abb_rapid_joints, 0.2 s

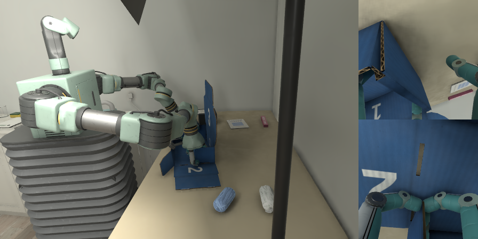R joints 79 16 -93 90 102 -99 39, 521 -29 777, 13 0 -99, 38 93 4, 4, tips 0 -2 127, 6 11 126, -7 13 126. L joints 81 48 -95 126 -164 106 148, 493 234 832, 46 13 -88, -19 98 5, 97, tips 0 56 147, 46 -29 146, -50 -32 146. Torso joints 295. Base. Camera 478 -876 1273, -2 95 -32, 100 -1 -9
T_ROB_R: MoveAbsJ [78.6,16.0,-93.0,90.3,102.1,-98.9,38.6], vmax, fine, tool0;
T_ROB_R: g_MoveTo 3.5;
T_ROB_R: Set_thumb [0.0,-2.1,126.7];
T_ROB_R: Set_index [5.9,10.8,126.3];
T_ROB_R: Set_middle [-6.8,13.1,125.7];
T_ROB_L: MoveAbsJ [80.8,47.7,-94.7,126.1,-164.0,106.4,147.7], vmax, fine, tool0;
T_ROB_L: g_MoveTo 97.0;
T_ROB_L: Set_thumb [0.0,55.8,146.7];
T_ROB_L: Set_index [46.3,-28.7,146.3];
T_ROB_L: Set_middle [-49.8,-32.0,146.3];
Set_torso [294.9];
Set_base [0.0,0.0,0.0];

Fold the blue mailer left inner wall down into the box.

T_ROB_R: MoveAbsJ [76.9,16.3,-93.6,89.6,100.3,-98.1,38.3], vmax, fine, tool0;
T_ROB_R: g_MoveTo 0.0;
T_ROB_R: Set_thumb [0.0,6.5,122.9];
T_ROB_R: Set_index [-0.1,-0.2,120.6];
T_ROB_R: Set_middle [-2.9,2.1,121.2];
T_ROB_L: MoveAbsJ [80.3,47.4,-95.2,125.4,-164.4,106.6,147.8], vmax, fine, tool0;
T_ROB_L: g_MoveTo 82.2;
T_ROB_L: Set_index [49.1,-22.7,146.3];
T_ROB_L: Set_middle [-47.0,-25.1,146.2];
